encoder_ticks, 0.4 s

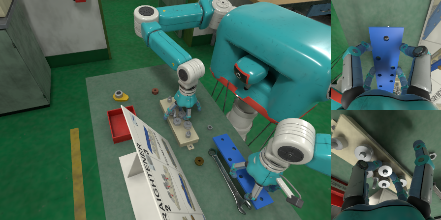R joints 86 38 -81 116 85 -82 20, 356 -78 49, 0 -1 -100, 25 97 -1, 28, tips 0 -21 123, 76 0 121, 0 20 123, -75 0 122. L joints 82 74 -73 123 -84 83 98, 391 265 118, 0 -1 -100, 85 52 0, 72, tips 0 43 123, 42 0 123, 0 -43 123, -42 0 123. Torso joints 382. Base. Camera 724 286 640, -40 -53 -75, -83 56 5
3025,2480,1123,3369,3019,1117,2274,28,0,-21,123,76,0,121,0,20,123,-75,0,122,2980,2890,1215,3447,1094,2997,3158,72,0,43,123,42,0,123,0,-43,123,-42,0,123,382,0,0,2048

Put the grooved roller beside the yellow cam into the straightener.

3025,2480,1122,3370,3020,1116,2275,36,0,-25,123,77,0,120,0,25,122,-76,0,121,2980,2891,1217,3447,1097,2996,3156,57,0,14,114,-5,-5,100,-3,6,97,8,-5,96,382,0,0,2048
